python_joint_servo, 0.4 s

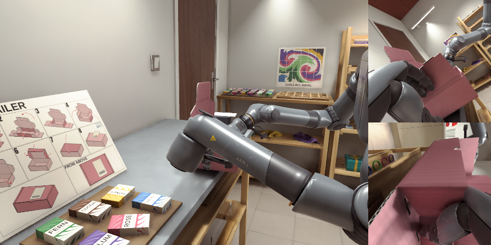R joints 16 42 -36 119 52 -37 -63, 570 -48 883, 74 19 -65, -12 98 15, 0, tips 17 38 123, 24 53 125, 6 51 123, -13 50 120. L joints 5 46 8 106 119 -76 -63, 497 224 951, 14 -63 -76, -17 74 -64, 47, tips 17 -14 124, 26 -78 125, 6 -77 124, -16 -80 121. Torso joints 632. Base. Camera 209 938 1240, 45 -86 -24, -89 -46 -1
right.servo_j([0.281, 0.741, -0.623, 2.077, 0.901, -0.638, -1.103])
right.gripper.move(0.000)
right.move_thumb(0.017, 0.038, 0.123)
right.move_index(0.024, 0.053, 0.125)
right.move_middle(0.006, 0.051, 0.123)
right.move_ring(-0.013, 0.050, 0.120)
left.servo_j([0.083, 0.809, 0.133, 1.854, 2.075, -1.322, -1.106])
left.gripper.move(0.047)
left.move_thumb(0.017, -0.014, 0.124)
left.move_index(0.026, -0.078, 0.125)
left.move_middle(0.006, -0.077, 0.124)
left.move_ring(-0.016, -0.080, 0.121)
torso.move(0.632)
base.move(0.000, 0.000, 0.000)

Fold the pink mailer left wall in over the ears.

right.servo_j([0.288, 0.738, -0.634, 2.056, 0.923, -0.632, -1.118])
right.move_thumb(0.020, 0.061, 0.113)
right.move_index(0.023, 0.039, 0.119)
right.move_middle(0.006, 0.048, 0.122)
right.move_ring(-0.013, 0.051, 0.120)
left.servo_j([0.161, 0.767, -0.020, 1.892, 1.973, -1.191, -1.047])
left.gripper.move(0.049)
left.move_index(0.027, -0.078, 0.124)
left.move_middle(0.006, -0.080, 0.125)
left.move_ring(-0.016, -0.079, 0.121)
torso.move(0.631)
